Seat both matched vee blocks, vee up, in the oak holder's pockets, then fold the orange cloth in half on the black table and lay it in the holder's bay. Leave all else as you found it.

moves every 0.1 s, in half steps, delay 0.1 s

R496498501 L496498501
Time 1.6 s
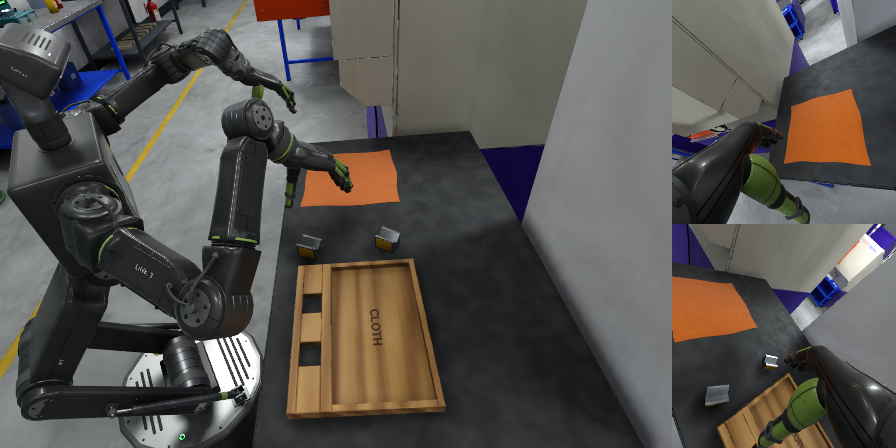C541 R481620414500600500587500549096t515488623i521606624m504606625r487607622l472604602e446618344 L449619504499600500414499450096t515512623i521394624m504394625r487393622l472396602e375592543

B500498496
B501492485
B503484469
B504477455
B504471444
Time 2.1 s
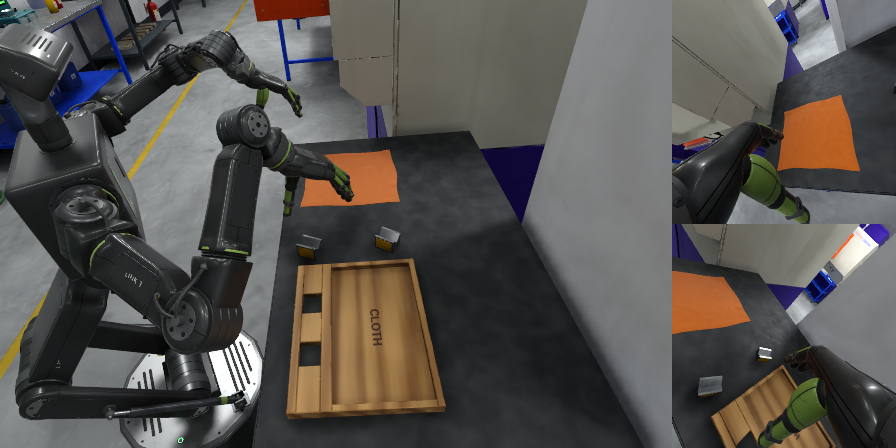C541 R482620403500600499590500544096t515488623i521606624m504606625r487607622l472604602e444618337 L455619495499600500411499455096t515512623i521394624m504394625r487393622l472396602e382592539

B504466435
B504463429
B505462427
B505463429
B504466434
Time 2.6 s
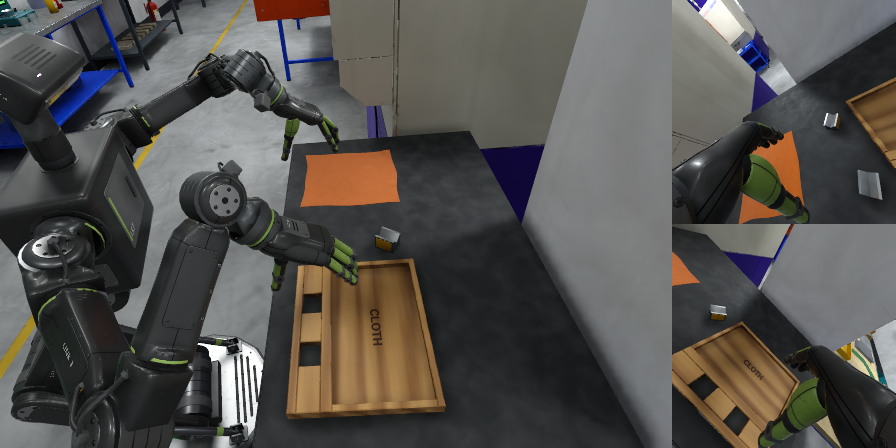C541 R482620353499600500598500520096t515488623i521606624m504606625r487607622l472604602e428618301 L478619448499600501402499479096t515512623i521394624m504394625r487393622l472396602e417592512

R497496505 B503470443
B503476455
B503484468
B501492483
hold
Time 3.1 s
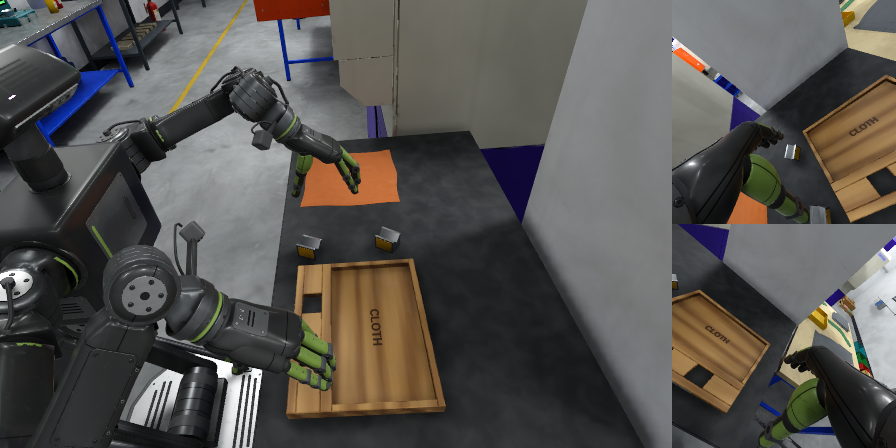C541 R473620319500600500600500503096t515488623i521606624m504606625r487607622l472604602e410618275 L487619413499600501400499496096t515512623i521394624m504394625r487393622l472396602e439592484

hold
hold
hold
hold
hold
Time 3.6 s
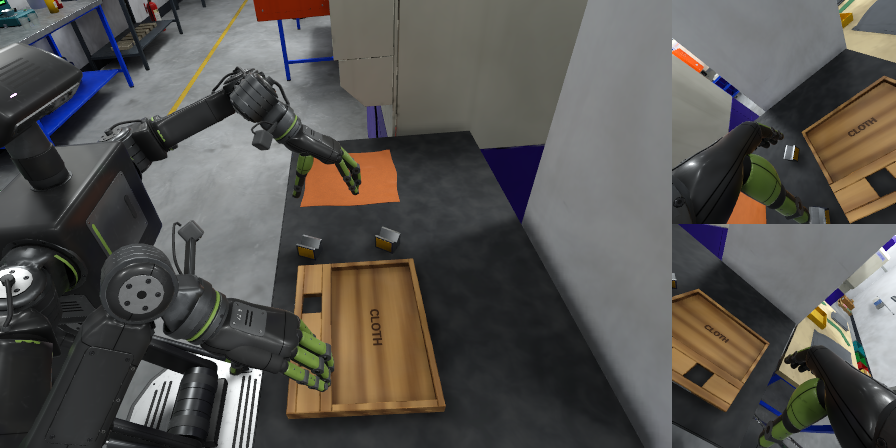C541 R473620320499600500600501503096t515488623i521606624m504606625r487607622l472604602e409618274 L487619414499600501400499496096t515512623i521394624m504394625r487393622l472396602e440592483

hold
hold
R496504522500494500500t500506501i500494501m500493500r500493500l500495503 L488498523
R496512543500488500500t500512501i500488501m500488500r500488500l500491505 L476498545
R498520568500482500500t500512501i500486501m500488500r500488500l501491504 L465498569
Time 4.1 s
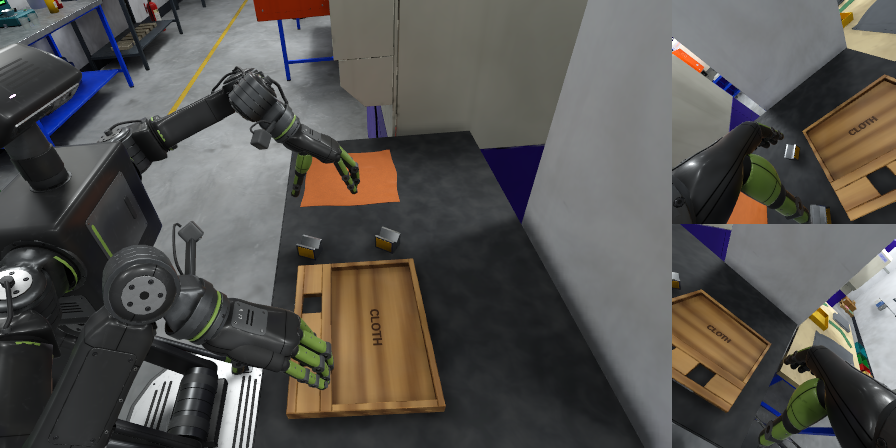C541 R473621322499600500600501506095t515492624i521601625m504602625r488602622l472602604e409618275 L485619416499600501400499496096t515512623i521394624m504394625r487393622l472396602e440593484

R497524585500476500500t500511500i500490500m500489500r500489500l501491504 L458498586
R496528595500472500500t500512501m500497500r500494500l500495502 L455500598499500498500
R495530598499472498500t500504500m500496500 L453498598
R495530598499472498500t500513500i500494500m500496500r500499500 L454498594e433514581
R496530597500472500500t501525497i500486500m500492499 L457498584e432510571
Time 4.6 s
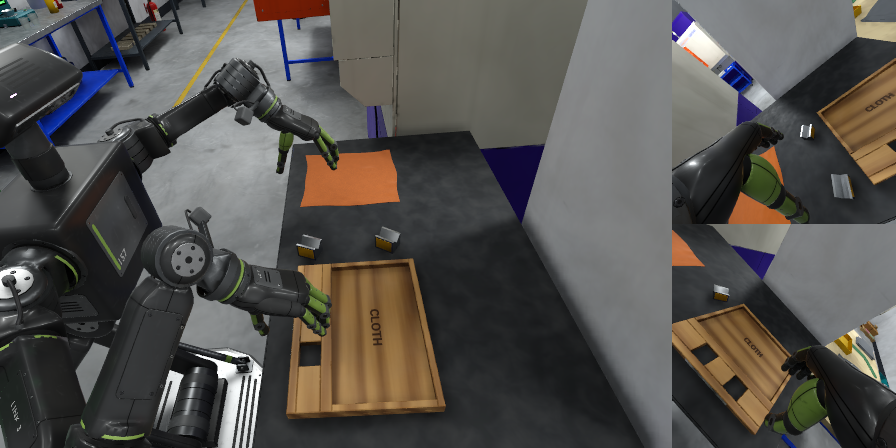C541 R473629345500600500596500528067t515508625i521589626m504590625r488590622l472590609e420623282 L474619440501600500400501496096t515512623i521394624m504394625r487393622l472396602e428597505

R496530597500470500500t500496500i500501500m500499500 L464498568
R496532597502470499500 L475498548
R496532595502472499500 L489498524
R496532595500472500500 L495498506500500500500
R496530595500472500500
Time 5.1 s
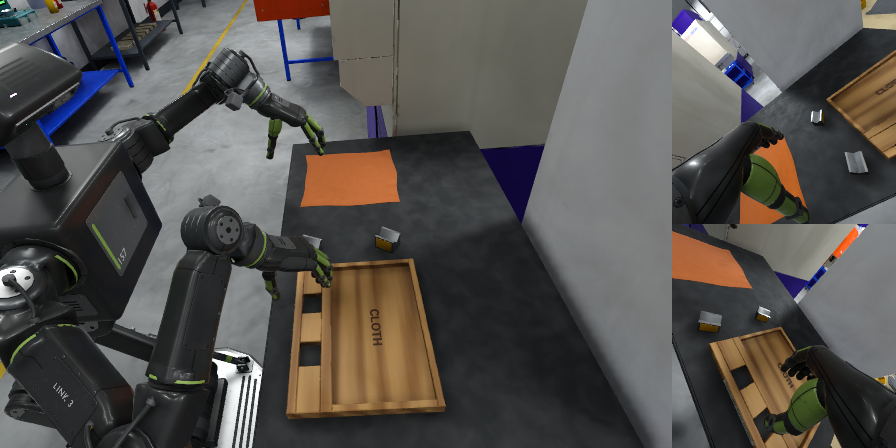C541 R473638372500600500585501553067t515506625i521588626m504588625r488589622l472589609e432628295 L468619453500600500400500496096t515512623i521394624m504394625r487393622l472396602e415599517

R496530595502472499500e535526567
R496530595502472499500
R494530596502472499500
R494530596501472497500
R496532595501470497500 L497498499
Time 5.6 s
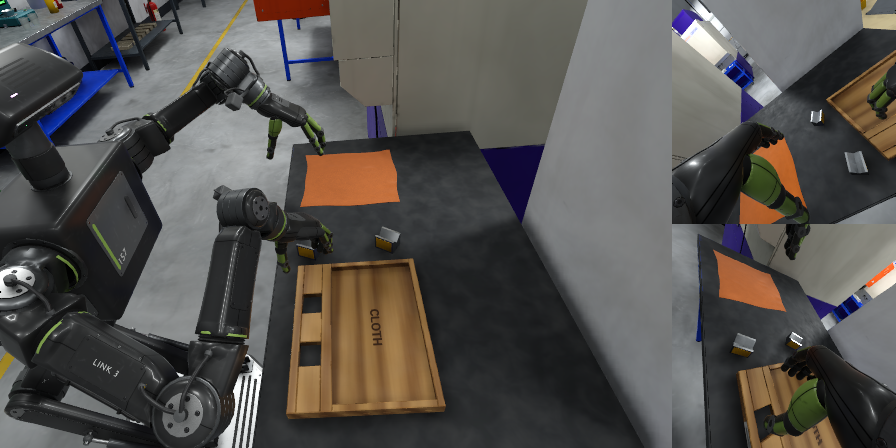C541 R472647398499600500568501573068t515505625i521588626m504588625r488589622l472589609e442634313 L468619453500600500400500496096t515512623i521394624m504394625r487393622l472396602e415599517

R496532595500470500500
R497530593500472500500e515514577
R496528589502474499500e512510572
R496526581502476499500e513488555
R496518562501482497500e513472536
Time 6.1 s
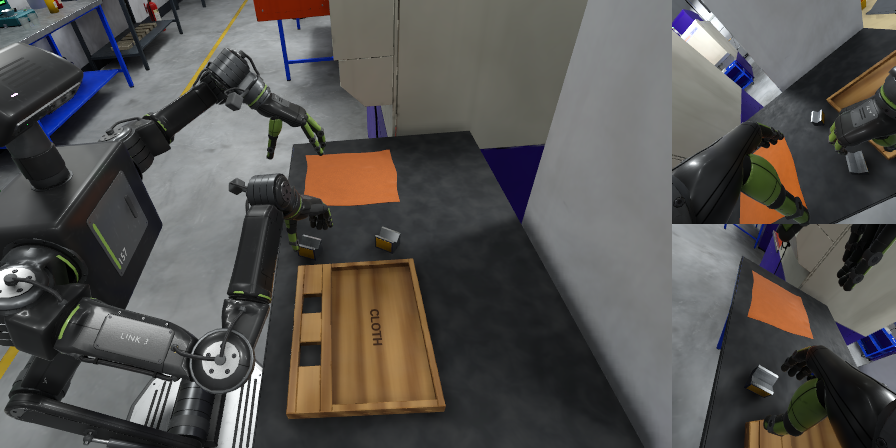C541 R472656423499600499546501589068t515505625i521588626m504588625r488589622l472589609e447637332 L468619453500600500400500496096t515512623i521394624m504394625r487393622l472396602e415599517

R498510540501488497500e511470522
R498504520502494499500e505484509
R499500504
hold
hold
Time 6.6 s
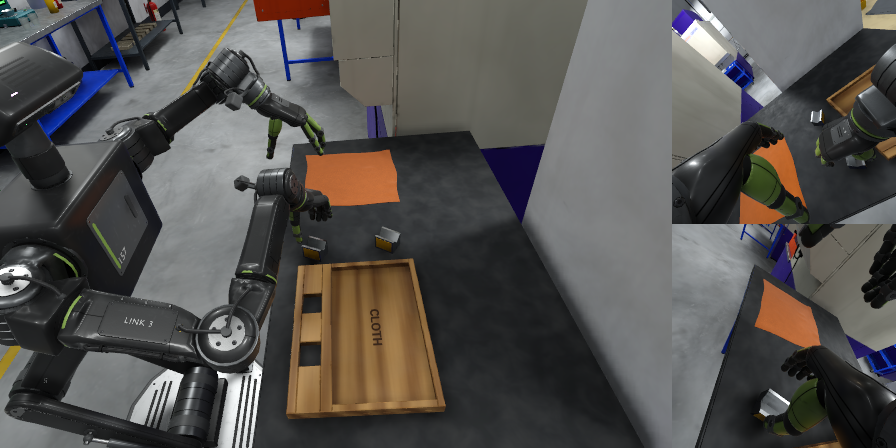C541 R472658432500600500539500592068t515505625i521588626m504588625r488589622l472589609e449631338 L468619453500600500400500496096t515512623i521394624m504394625r487393622l472396602e415599517

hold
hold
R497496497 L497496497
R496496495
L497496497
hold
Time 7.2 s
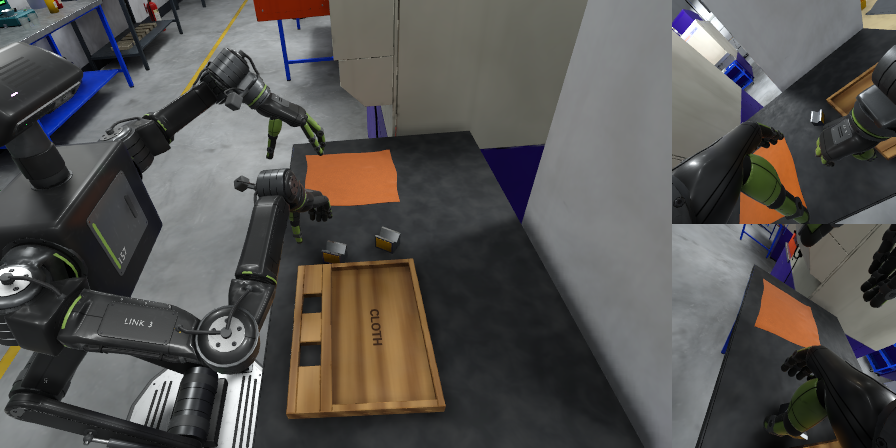C541 R472658431500600500539500592068t515505625i521588626m504588625r488589622l472589609e449631338 L468619453500600500400500496096t515512623i521394624m504394625r487393622l472396602e415599517

hold
R514496490499500496500t500503500i500496500m500496500r500495500l500496500e504482492
R532498482497500490500l500496500e507464483
R546498473494502487500i500496500m500496500l500498500e507450477
R553498469493504485500t500503500l499502499e505460482
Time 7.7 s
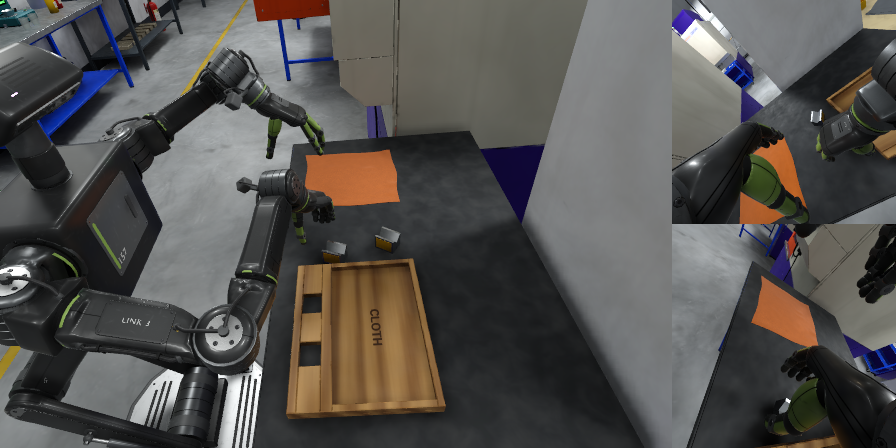C541 R475658429503600498539500592063t515507625i521585626m504585625r488586622l473584611e450628336 L468619453500600500400500496096t515512623i521394624m504394625r487393622l472396602e415599517

R548496473496504487500r500499500l499503498
R534498481497502490500t500512499i500494499m500496499l499504498
R517498488t500503500i500497500m500499500l499504498
Rt500498500i500501500m500501500l499503499
Rl499504499
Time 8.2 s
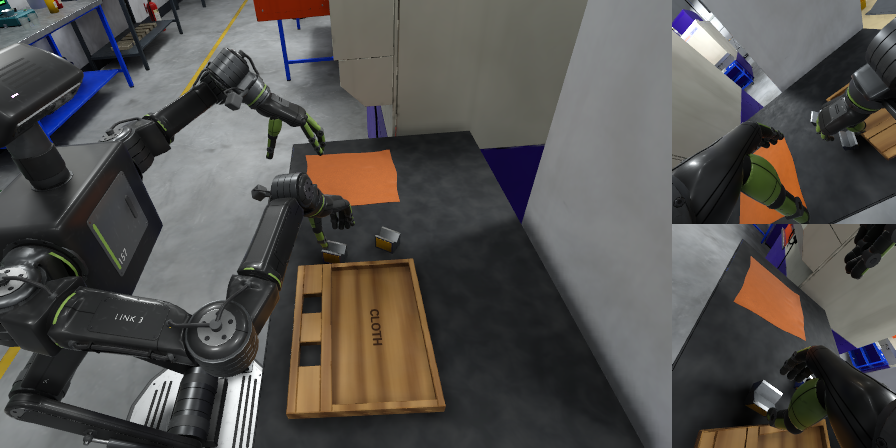C541 R486658424512599494541500591050t515516624i521580625m504581625r488584622l473582611e450622333 L468619453500600500400500496096t515512623i521394624m504394625r487393622l472396602e415599517

hold
R497500499499500498500t500500499i500499500r500496500l499503498
R499514498499502498500t500507499i500496500m500498500l500499498
R501530497499502498500t500503500i500497500m500497500l500503498
R501536497t500510500i500495500m500497500l500499498
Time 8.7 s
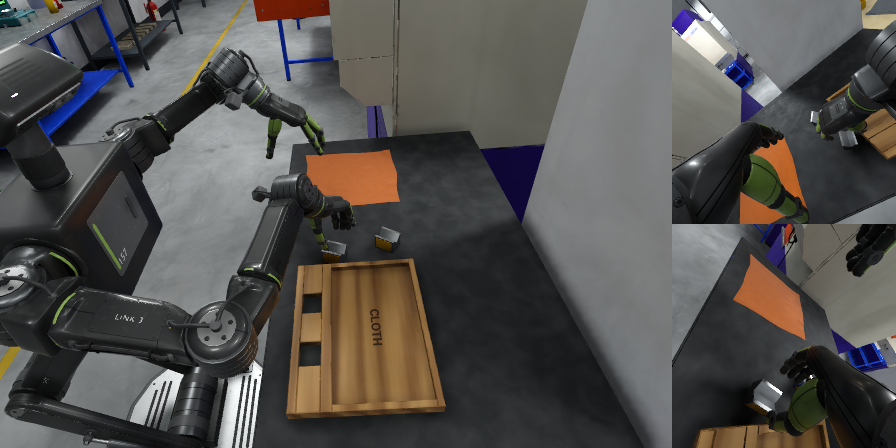C541 R486659424513599494542500591055t515512624i521581625m504583625r488581622l473583611e450623333 L468619453500600500400500496096t515512623i521394624m504394625r487393622l472396602e415599517

R499534496t500503500i500495500m500496500r500495500
R497532497t500504500i500495500m500495500l500495500
R497528499t500499500i500495500m500495500r500495500l499494500
R499516498t500499500i500495500m500495500r500495500l500494500
Ri500495500m500495500r500495500l500495500
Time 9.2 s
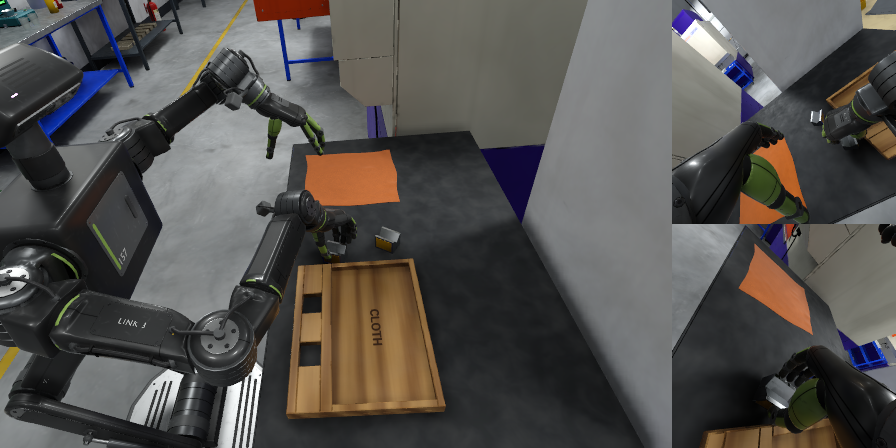C541 R487669423513599493542500591043t515517624i521574625m504576625r488575622l473579609e449627332 L468619453500600500400500496096t515512623i521394624m504394625r487393622l472396602e415599517

Ri500495500m500495500r500495500l500494500
Ri500495500m500495500r500495500l500495500
Ri500499500m500495500r500495500l500495500
Rm500498500r500500499l500495500
Rt501511499i500494499m500499499r500498499l500495500
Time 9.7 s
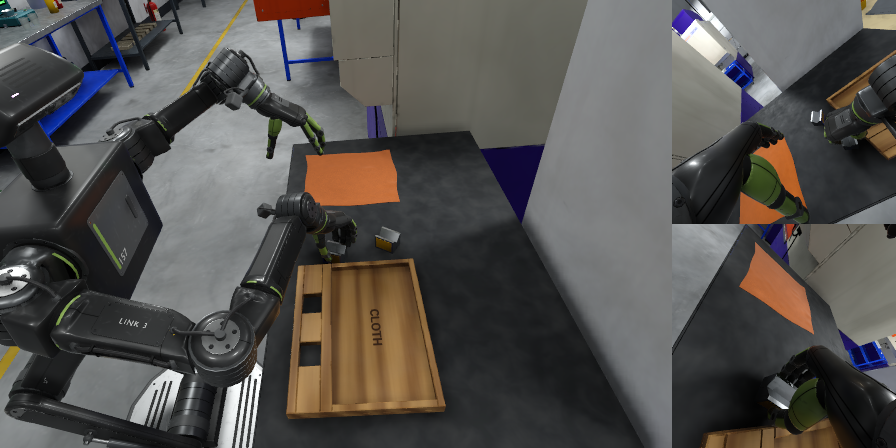C541 R487670423513599493542500591038t515516624i521569626m504569626r488569622l472570609e449628332 L468619453500600500400500496096t515512623i521394624m504394625r487393622l472396602e415599517

Rt502521496i500489497m500497498r500497499
Rt502527494i500485496m500494498
R497496499m500493498
R497486499t502526494i499484496m500492498r500496499l500498500
R497474499500502500500
R498456501501506497500i499484495
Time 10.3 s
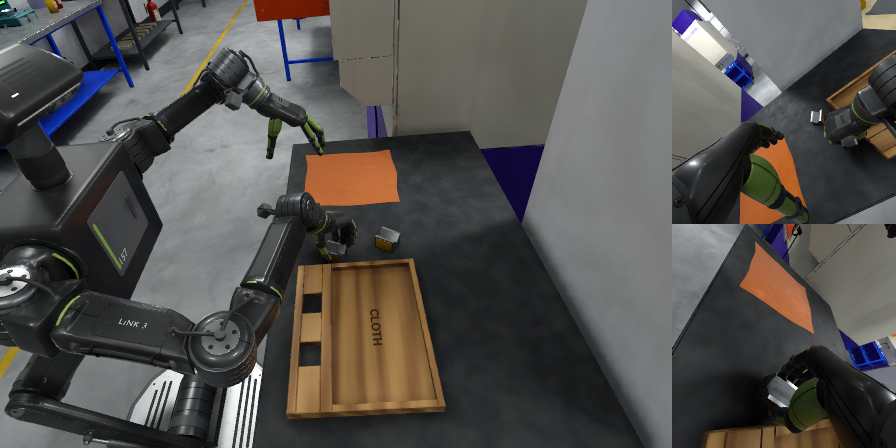C541 R487669423513599493542501591035t516519624i522568626m504569625r487570622l472565609e449628332 L468619453500600500400500496096t515512623i521394624m504394625r487393622l472396602e415599517

R498444501501510497500t501526493r501496499
R497432499500512500500
R497430499500514500500
R497440499500512500500
R497456499500508500500
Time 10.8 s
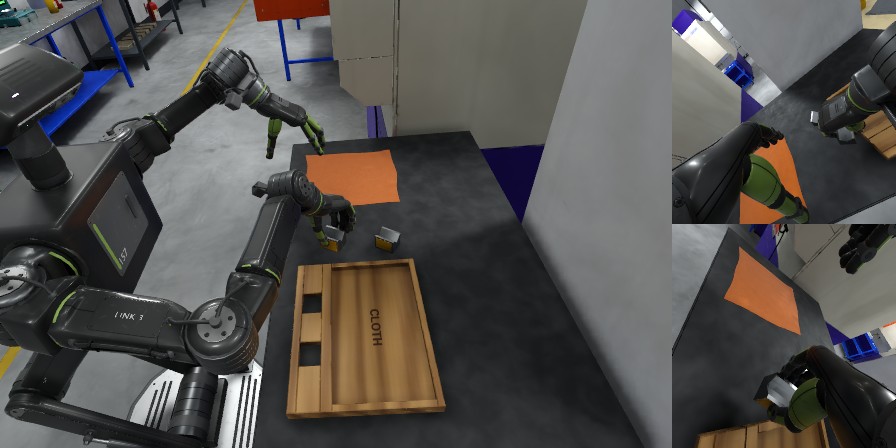C541 R487656423513599492550500586034t516519624i521568626m504569625r488569621l472564609e451620333 L468619453500600500400500496096t515512623i521394624m504394625r487393622l472396602e415599517

R499474498
R497488497
R497494497
Rt499526493
R499494496500502500500
R495494483499508498500
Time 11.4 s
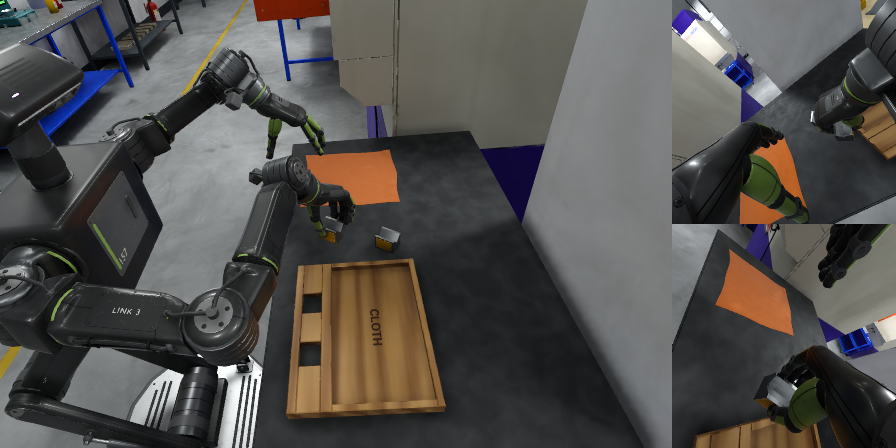C541 R487650423512599492553500585034t516519624i521568626m504569625r488569621l472564609e451617334 L468619453500600500400500496096t515512623i521394624m504394625r487393622l472396602e415599517

R491494465499514498500
R489496445499522496500
R487496431499528496500e490506453
R485494423499532496500
R484494421497534497500
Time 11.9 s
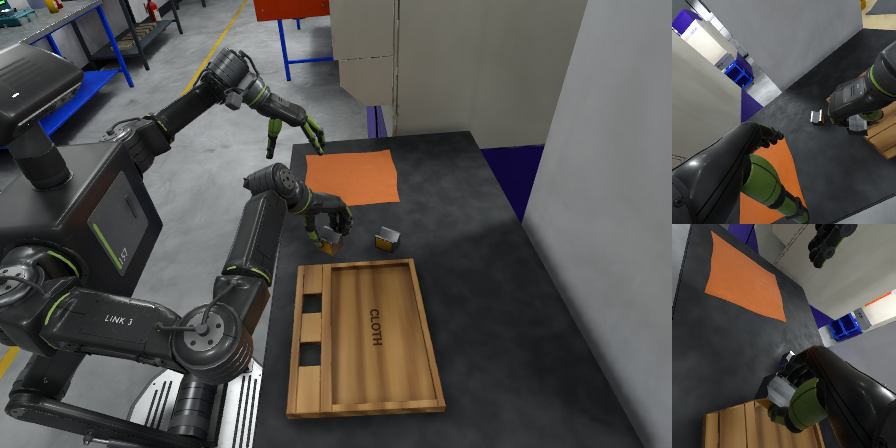C541 R485651413513599489566499575034t515519624i521568626m504569625r488569622l472564609e449617326 L468619453500600500400500496096t515512623i521394624m504394625r487393622l472396602e415599517

R484496419496534495500
R484496419496534495500
R485496419497534497500
R486496421497534497500
R486494421496534495500
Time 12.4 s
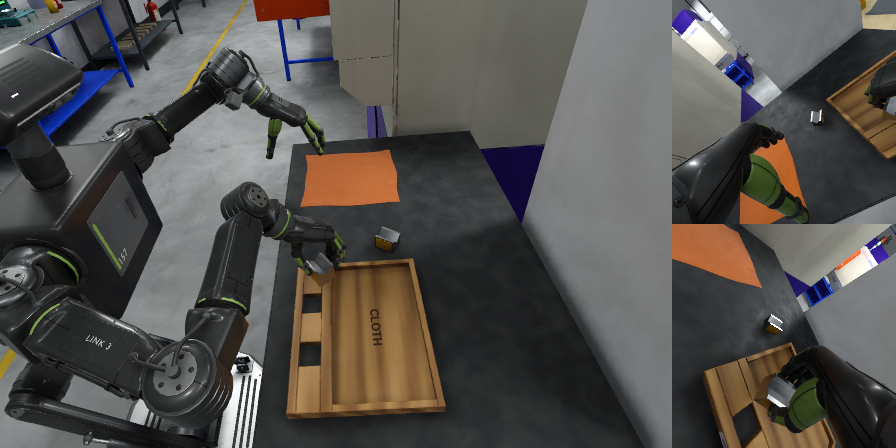C541 R481650391513598483586497551034t515519624i521568626m504569625r488569622l472564609e445616312 L468619453500600500400500496096t515512623i521394624m504394625r487393622l472396602e415599517

R485494419497536497500
R485496419497536497500
R484496421497534497500
R485498423497534497500
R486502429496532495500
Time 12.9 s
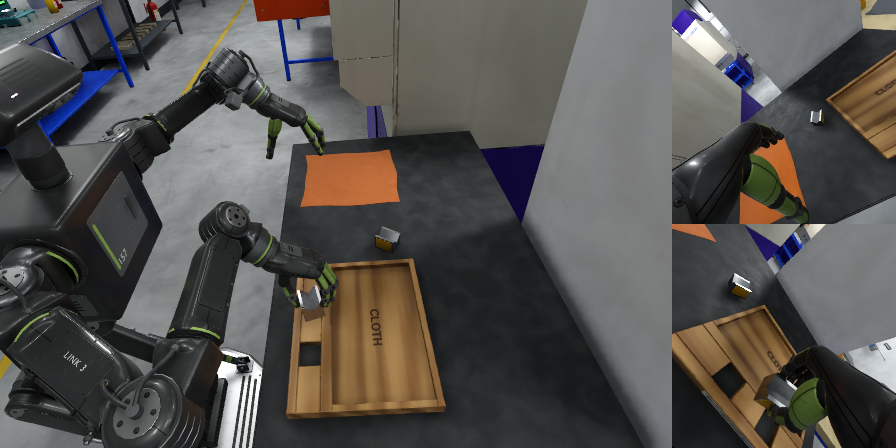C541 R477650370510597478598495521034t515519624i521568626m504569625r488569622l472564609e438616300 L468619453500600500400500496096t515512623i521394624m504394625r487393622l472396602e415599517

R489514445497524497500
R493524463497516499500
R495532478498510501500
R497532490
R497518497
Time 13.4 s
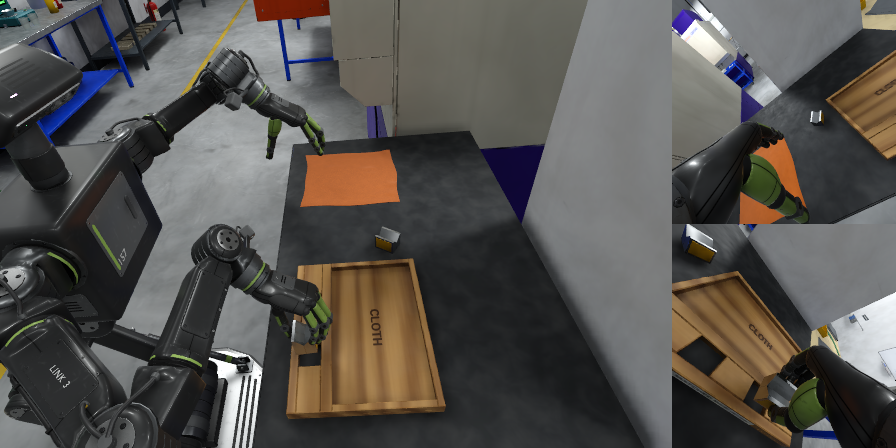C541 R475656356508596474600492501034t515519624i521568626m504569625r488569622l472564609e433618294 L468619453500600500400500496096t515512623i521394624m504394625r487393622l472396602e415599517

hold
hold
Rt498526493r500497500
hold
R499496503
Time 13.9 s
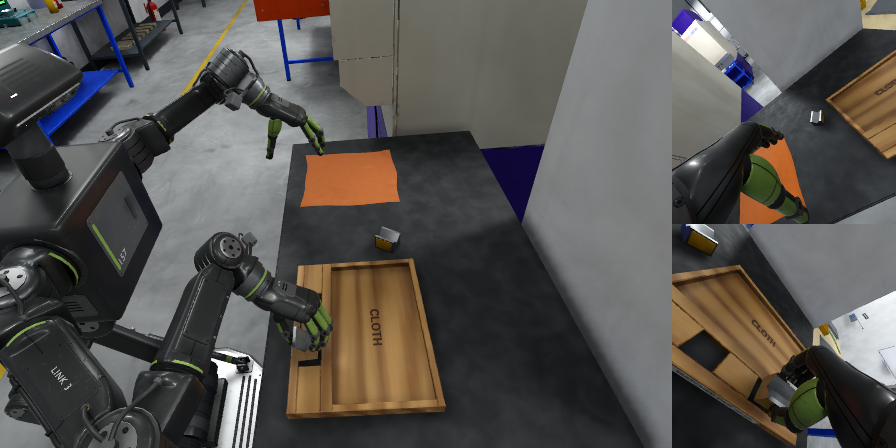C541 R475659356507596474600493501034t515519624i521568626m504569625r488569622l472564609e432619293 L468619453500600500400500496096t515512623i521394624m504394625r487393622l472396602e415599517

Rt500526493r500495499
hold
R496494501
hold
hold
R499500498499502498500
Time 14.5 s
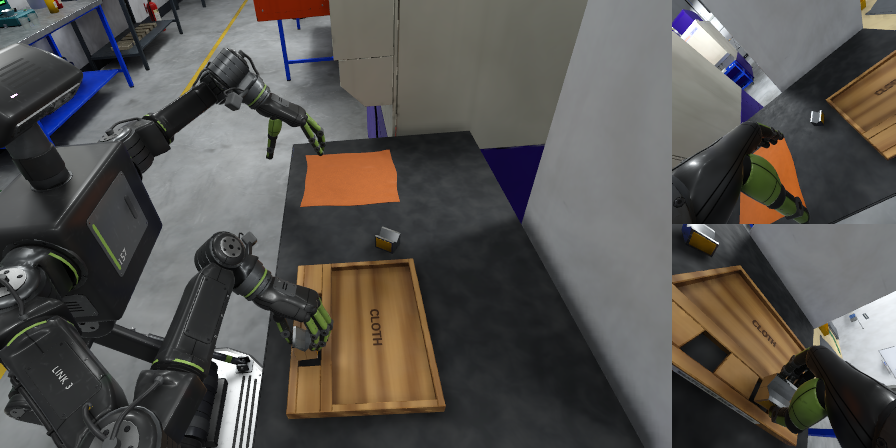C541 R475659356507596474600493501034t514519624i521568626m504569625r487569622l472564609e433619293 L468619453500600500400500496096t515512623i521394624m504394625r487393622l472396602e415599517

R503504497499504496500
R503508497497506497500
R501506497497506497500
R500506500e503498503
R498506501e502488499
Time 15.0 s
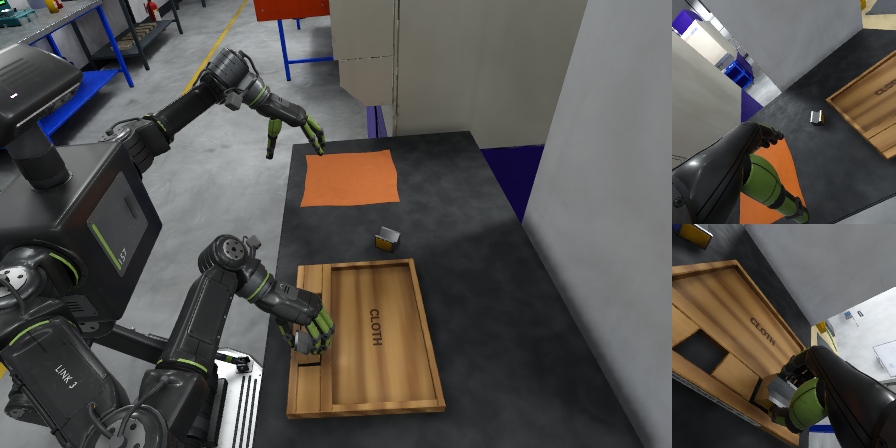C541 R476661355508596472599490497034t514519624i521568626m504569625r487569622l472564609e433621294 L468619453500600500400500496096t515512623i521394624m504394625r487393622l472396602e415599517

R495504504
R493500504
R492498507
R494498506503500501500
R497502503506500505500
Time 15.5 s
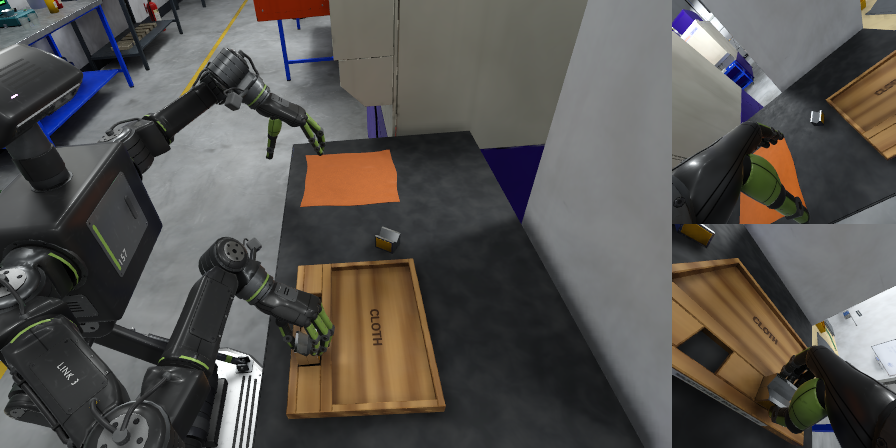C541 R475663356509596472599490497034t514519624i521567625m504569625r487569622l472564609e434620295 L468619453500600500400500496096t515512623i521394624m504394625r487393622l472396602e415599517

R497508499511500507500
R499510496514500510500
R501508496512500511500t502526493
R501508497509498510500
R501504497508498506500
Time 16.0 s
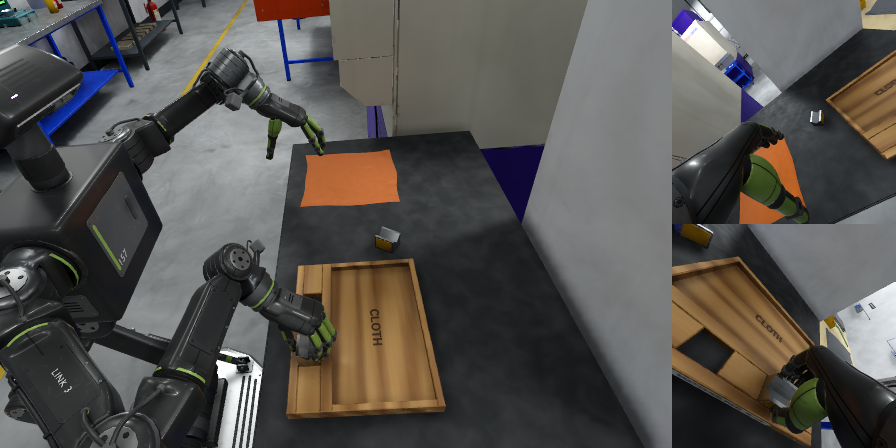C541 R476666356502598480600497496034t514519624i521568625m504569625r487570622l472564609e431621292 L468619453500600500400500496096t515512623i521394624m504394625r487393622l472396602e415599517

R499500498505500503500
hold
hold
R498502501t501514498i499492498m500496499r500497499 L513510494500492500500t500489501i500511501m500512500r500512500l500509504
Rt500501500i500500501m500500501r500500501 L529522487500484500500
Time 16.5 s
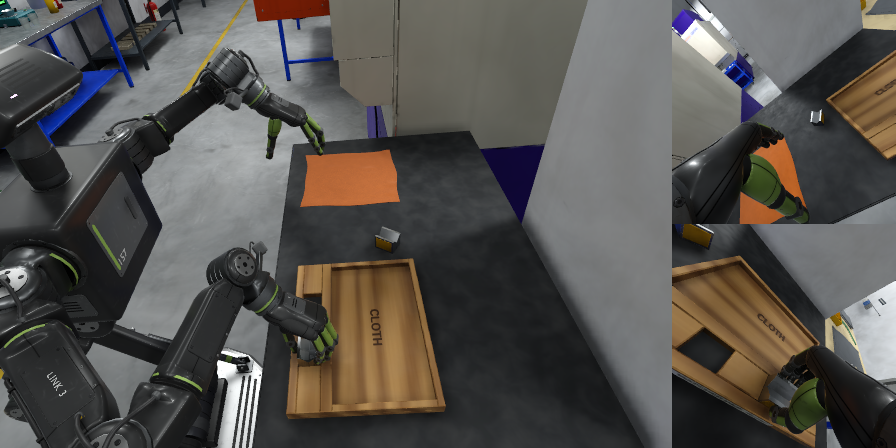C541 R476666355499599483600500496034t514519624i521568625m504569625r487570622l472564609e430621290 L468619453500600500400500496096t515512623i521394624m504394625r487393622l472396602e415599517

R498500501t500498500i500502500m500502500r500502500l500502500 L547536481500474500500t500486501i500513500m500512500r500511500l500507503
Rt500496500i500504500m500504500r500504500l500505500 L560544477498466501500t500496501i500501500m500501500r500506500l500504502
Rt501491500i500512499m500511499r501507499l499516500 L567550473500464500500t500480500i500510501m500506500r500506500l501505503
R497494499t501489499i500516499m500514499r500513499l499520500 L569550472500462500500t500496500i500503500m500501500
R497480499t501494500i500511500m500510500r500511499l500516500 L569550472499462498500t501480499i500512500m500507500e551508440
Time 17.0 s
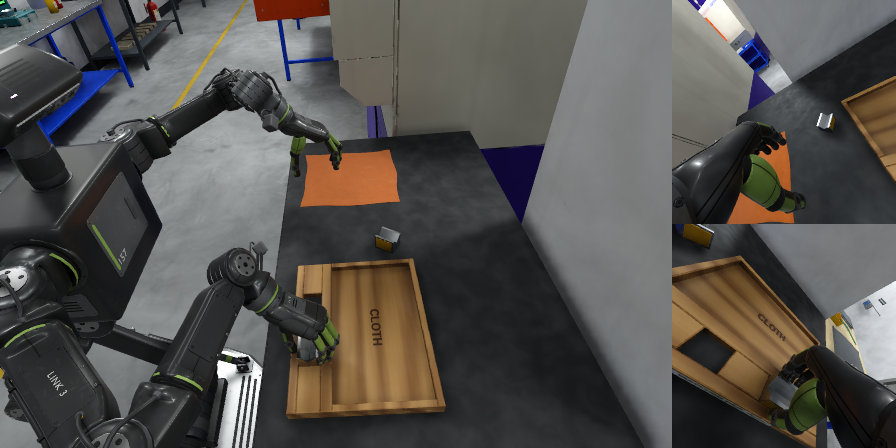C541 R476667355500599483600500496045t514514624i521574626m504574626r487574622l472571609e430621291 L481629448499600500404499472072t515495625i521408626m504407625r488409622l472406607e426602508

R497466499t501499500l501507500 L569552472499462498500t500507499i500499499m500502500
R497456499l501502500 L567552473499462498500m500502500
R498452501t500502500 L567552473500462500500
R498452501 L570552474500462500500t500504500i500498500
R496460501t500501500 L570552474499462498500
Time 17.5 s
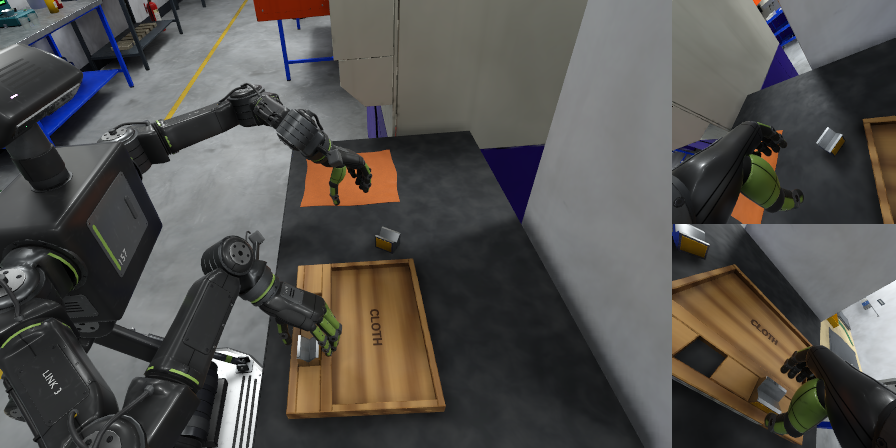C541 R476658355500599483600500496061t515508624i521585626m504585626r487585621l472587609e430617291 L500644440499600500420499440067t515494624i521412625m504412625r488411622l473411609e439606490

R496476501 L566550476501462497500
R498490501 L560544477501466497500
L547534481499474498500
L532524488499482498500
L515512495499490498500
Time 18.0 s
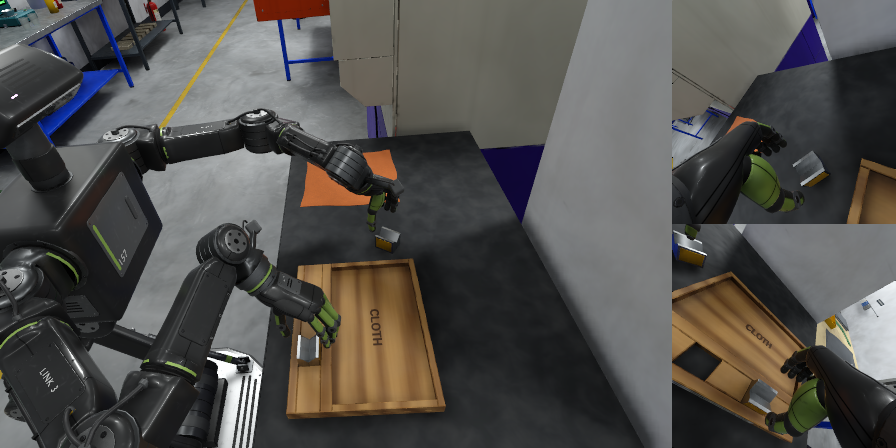C541 R476653355500599483600500496060t515509624i521585626m504585626r487585621l472587609e431615291 L517656434499600500442500418068t515494625i521412625m504412625r488411622l473411609e447612467

hold
hold
hold
hold
hold
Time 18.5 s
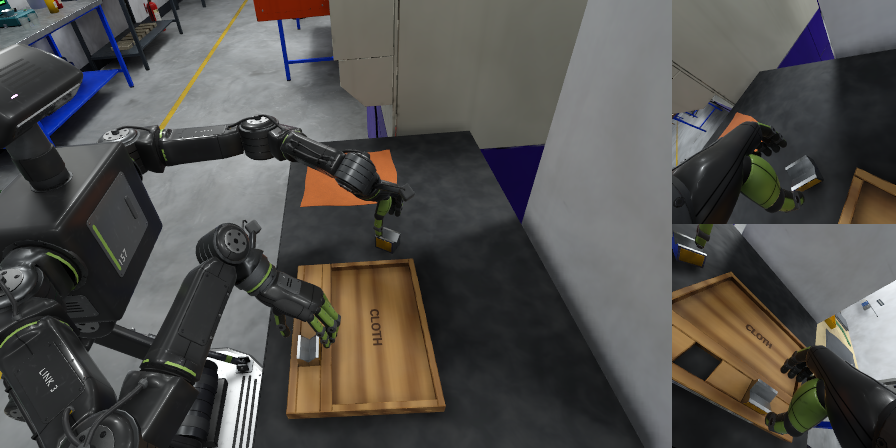C541 R476653355500599483600500496060t515509624i521585626m504585626r487585621l472587609e431615291 L519658433500600500446500416068t515494625i521412625m504412625r488411622l473411609e447612463

L499498504
hold
hold
hold
L498514501500502500500t500498500i500502500m500501500r500504500l499502500
L500530500500504500500t500491500i500505500m500503500r500506500l499504500
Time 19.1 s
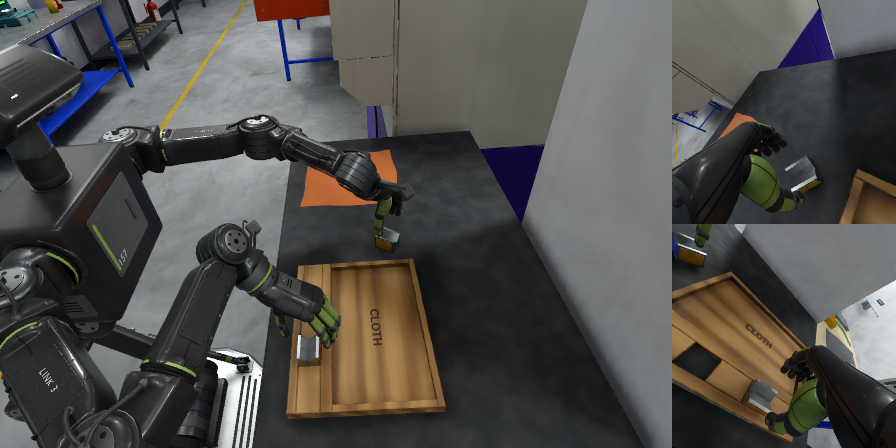C541 R476653355500599483600500496060t515509624i521585626m504585626r487585621l472587609e431615291 L520659433500600500446500416068t515494625i521412625m504412625r488411622l473411609e447612463

L501538502t500496500i500505500m500505500l499502500e499514498
L499534503t500496500i500505500m500505500r500505500l500499499
L498530501t500497500i500505500m500505500r500505500l499497498
L498528501i500505500m500505500r500505500l499496498
Lt500496500i500505500m500505500r500505500l499496498
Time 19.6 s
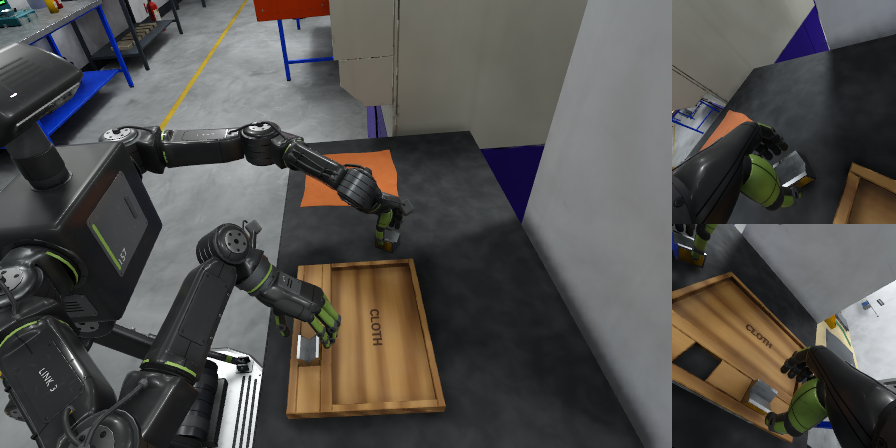C541 R476653355500599483600500496060t515509624i521585626m504585626r487585621l472587609e431615291 L520668433500600500444500417053t515487625i521419625m504418625r488420622l473418611e447616463

L496502501t500496500i500505500m500505500r500505500l499493498
L496498501t500496500i500505500m500505500r500505500l499492498
Lt500496500i500505500m500505500r500505500
Lt499500500i500505500m500505500r500505500
Lt500501500i500505500m500505500r500505500
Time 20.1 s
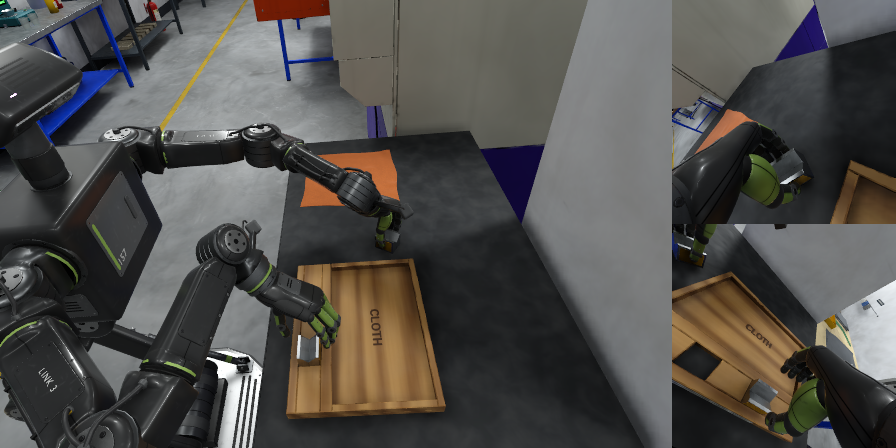C541 R476653355500599483600500496060t515509624i521585626m504585626r487585621l472587609e431615291 L520670433500600500444500417041t515483625i521427625m504426625r488428622l472410609e447618463

Li500505500m500505500r500505500
Li500505500m500505500r500505500
Li500499500m500505500r500501500
L498496501t500494499i500502499m500501499r500501500
L496486499t501483497i500507498m500503498r500502499
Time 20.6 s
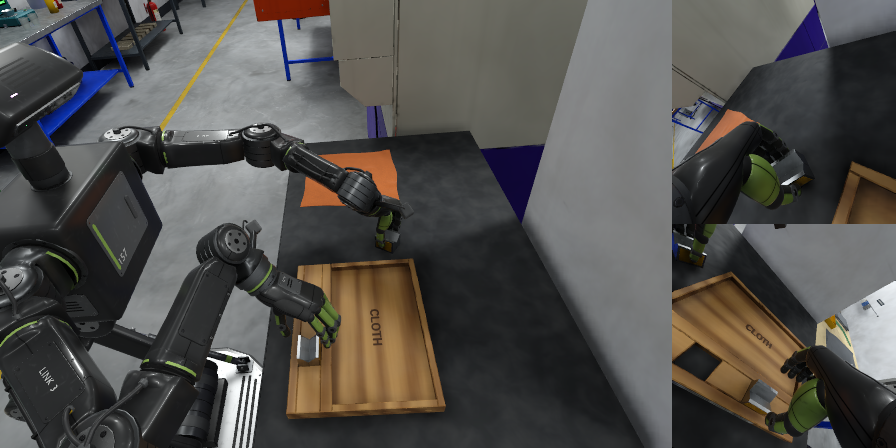C541 R476653355500599483600500496060t515509624i521585626m504585626r487585621l472587609e431615291 L520670433500600500444500417038t515485625i521431625m504432626r488432622l472410609e447618463

L496474501t501474494i500512497m500505497r500504499l500501500
L498460501t502474494i499514497m500507498
L499446503t501474494i499515496m500508498l500501500
L496432501r501504499l500502501
L497428503
